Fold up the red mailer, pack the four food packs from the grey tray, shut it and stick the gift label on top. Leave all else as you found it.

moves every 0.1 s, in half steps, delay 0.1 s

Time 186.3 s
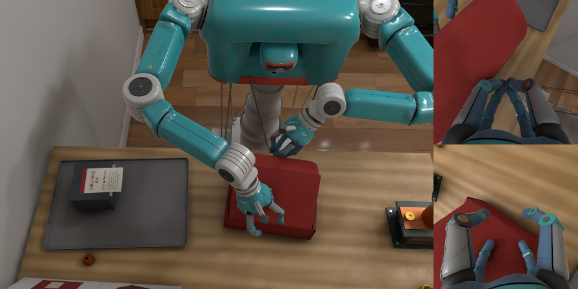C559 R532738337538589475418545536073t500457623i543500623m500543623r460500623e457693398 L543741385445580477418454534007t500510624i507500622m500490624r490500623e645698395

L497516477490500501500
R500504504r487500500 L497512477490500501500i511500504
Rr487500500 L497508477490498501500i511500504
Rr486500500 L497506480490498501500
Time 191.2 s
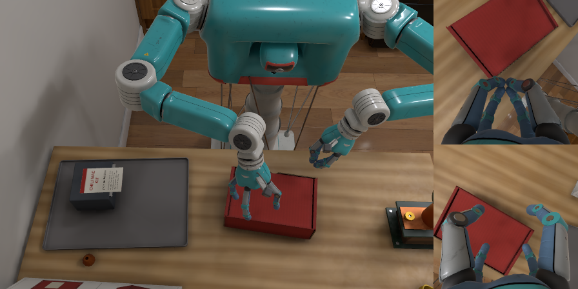C559 R523727347515592464411529536100t500443623i556500623m500557623r443500624e450680401 L571734374460590485409460500007t500510623i510500623m500490624r490500623e661686404

Rr487500499
hold
hold
R499498502t500499500
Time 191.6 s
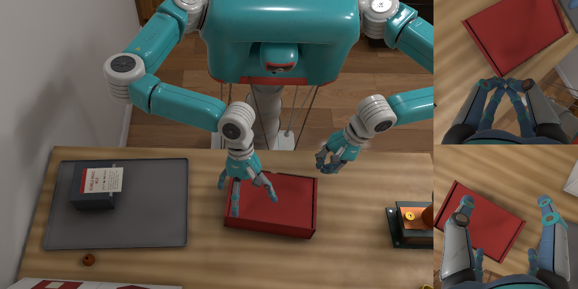C559 R520725349515592464411529536126t500428623i573500623m500573623r428500623e448679402 L573734372463592487408462494007t500510623i510500623m500490624r490500623e661685403

Ri504500498r496500498
Ri512500494r489500495
Ri515500492r481500489
Ri518500489r485500491
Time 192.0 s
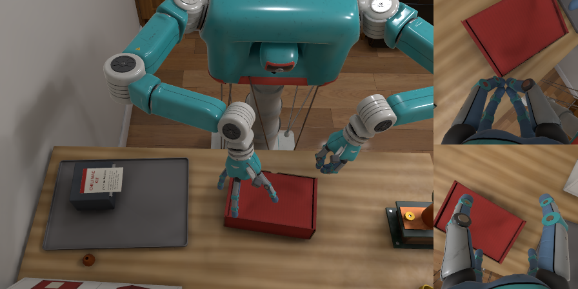C559 R520725349515592464411529536126t500427623i579500620m500573623r421500620e448679402 L573734372463592487408462494007t500510623i510500623m500490624r490500623e661685403

Ri515500490r489500492
Rr491500493
Rr494500495
Rr496500497
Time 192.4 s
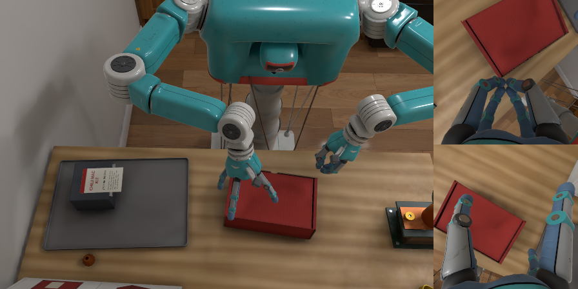C559 R520725349515592464411529536126t500427623i594500610m500573623r406500610e448679402 L573734372463592486408462494007t500510623i510500623m500490624r490500623e661685403

R499496502500502500500t500504500m500496500 L502498497501498498500
R496496503500506500500t500512500m500488500 L506498473505488496500
R491496504502510501500m500488500 L509496450510478494500
R483496506504516500500t500510499m500489499 L513496441513472493500
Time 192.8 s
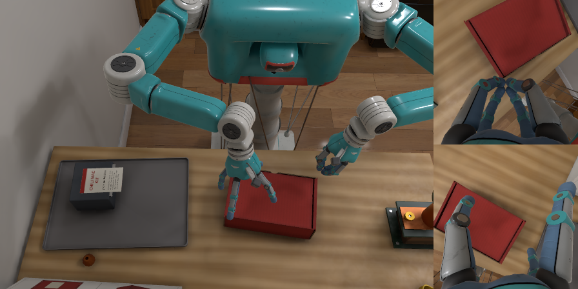C559 R520725349514592464412528539117t500435624i594500610m500565624r404500608e448679402 L574734367465593487408464488007t500510623i510500623m500490624r490500623e658685402

R475494509506526501500t500507499m500489499 L514498439512472491500
R466492511507534504500t500506500m500489500 L513498441510472490500
R461492513507540504500t500505500m500487500 L513496441509472491500
R455494514506548506500t500506500m500487500 L513496443508472493500
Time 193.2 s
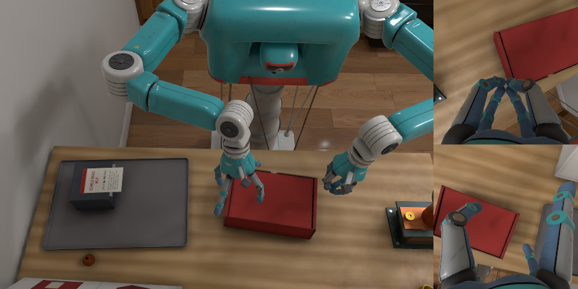C559 R512724351503594467425524561092t500445623i595500610m500550623r404500609e447677403 L577734352475596489411473462007t500510623i510500623m500490624r490500623e651684398

R450494516505552507500t500507500m500488500 L512496450507476492500
R447492516502556508500t500508500m500488500 L508496470503486495500
R445492517500558509500t500508500m500488500
R445492517497560510500t500508500m500488500
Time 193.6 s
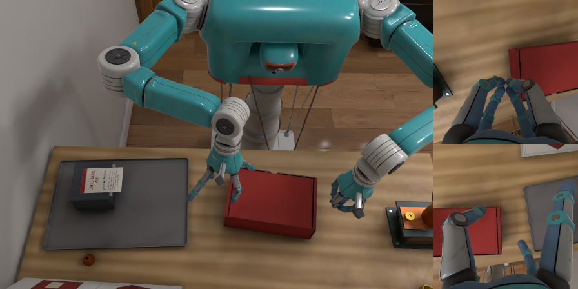C559 R500724354485595471455519587069t500454623i595500610m500536623r404500609e445674404 L579734345480597490416478451007t500510623i510500623m500490624r490500623e646684396

R445492517494560510500t500509500m500488500
R445494517491558511500t500512500m500488500
R445496517489558512500t500512500m500488500
R448496515487554511500t500512500m500495500e494474510 L499498502500498500500
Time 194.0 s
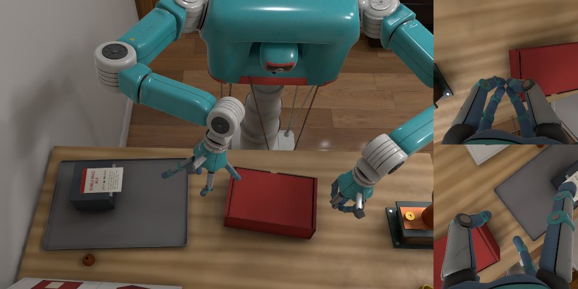C559 R488723357468592476491522597046t500465623i595500610m500524623r404500609e443673406 L579734345480597490415477451007t500510623i510500623m500490624r490500623e646684396

R450496516486550513500t500512500m500495500e500458512
R452500517483548514500t500512500m500496500e501466510 L501496503500500500500
R450504516481548514500t500502499m500494498e502472508
R448510515478548515500t500508496i499500500m500484493r502500502e501480507
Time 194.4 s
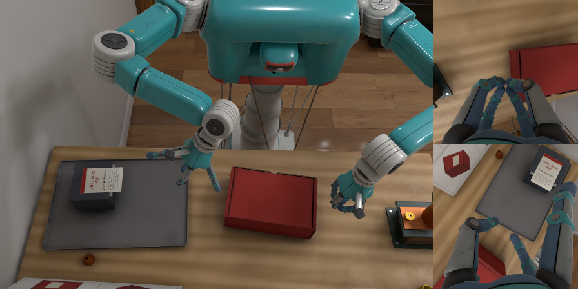C559 R477723361451585482526534590025t500479623i595500610m500518623r404500609e443665408 L579734345480597490416478451007t500510623i510500623m500490624r490500623e646684396

R448514515475548516500t500502499i502500498m500498499r500500499e504482505
R447518516472548517500t500510497i500500499m500491496r501500501e505488503
R448518515472546517500t500514494i499500500m500485491r503500503e506490501
R448522515470542517500t500499502i503500497m500506503r498500498e510490499
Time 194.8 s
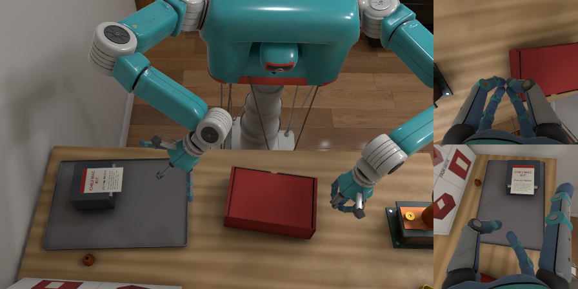C559 R465727364436575487550554568010t500485621i592500612m500509619r406500610e443662409 L579734345480597490416478451007t500510623i510500623m500490624r490500623e646684396

R451522514470540517500t500495504m500511505e506498497
R455522516471536516500i506500495e507502495
R458524513471532516500e508506493 L499498502
R464522512473526515500i502500498e507512492
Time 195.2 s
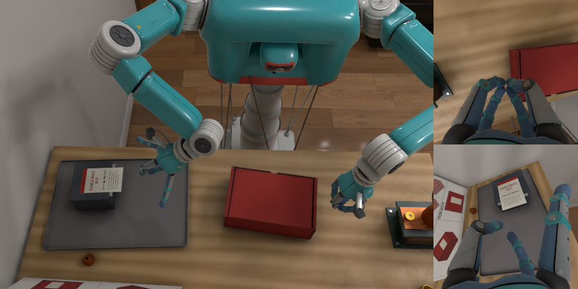C559 R454732367424564492558573537018t500484623i593500611m500515622r404500609e445662408 L579734345480597490416478451007t500510623i510500623m500490624r490500623e646684396

R466520511476524514500i502500498
R469520510477520512500
R472520509480518512500
R477520508482516511500
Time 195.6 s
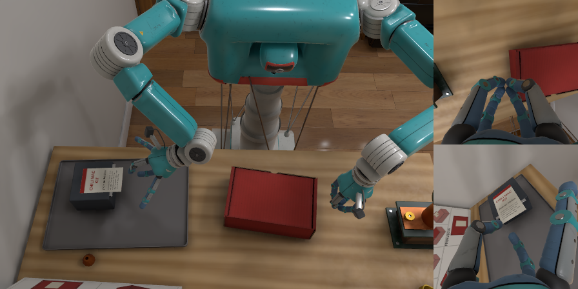C559 R446737369416555496554583513020t500483623i596500609m500516623r404500608e445666407 L579734345480597490416478451007t500510623i510500623m500490624r490500623e646684396

R480520507483512509500
R488512505490506506500
hold
hold
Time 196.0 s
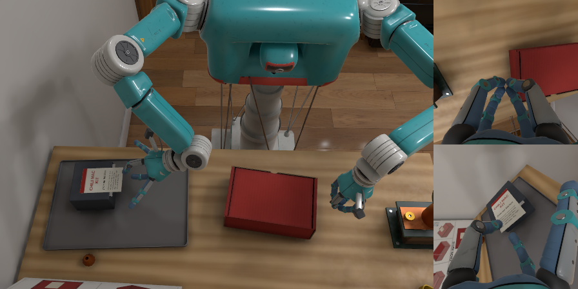C559 R443741370413549497549587501020t500483623i596500609m500516623r404500608e445669406 L579734345480597490416478451007t500510623i510500623m500490624r490500623e646684396

hold
R485512506
R471524507
R468526505500502500500
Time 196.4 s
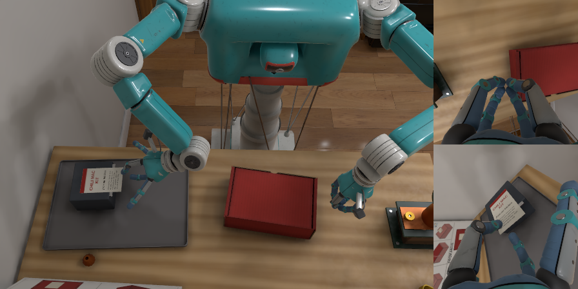C559 R439744370413549497549587501020t500483623i596500609m500516623r403500608e443670406 L579734345480597490416478451007t500510623i510500623m500490624r490500623e646684396

R472522505
R476516502
R478512502t500505500m500497501
R485508503m500496501
